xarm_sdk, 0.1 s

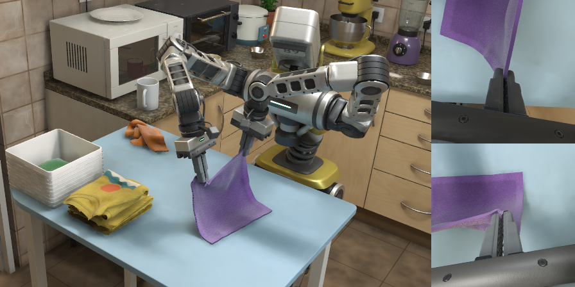R 500 8 154, -1 31 -95, 100 4 0, 4. L 312 10 162, 0 -18 -98, 4 -98 18, 3. Base. Camera 1507 774 906, -72 -52 -46, -61 79 6
right.set_servo_cartesian([500.3, 7.9, 154.3, 179.7, -18.1, 92.1])
right.set_gripper_position(30)
left.set_servo_cartesian([312.2, 9.9, 161.9, 169.8, 0.1, 2.3])
left.set_gripper_position(20)
base.move(0.0, 0.0, 0.0)

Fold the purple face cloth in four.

right.set_servo_cartesian([501.5, -12.3, 140.5, 180.1, -15.1, 91.5])
right.set_gripper_position(0)
left.set_servo_cartesian([312.6, -13.3, 145.8, 167.1, -0.1, 2.3])
left.set_gripper_position(10)
base.move(-0.1, 0.1, 0.0)
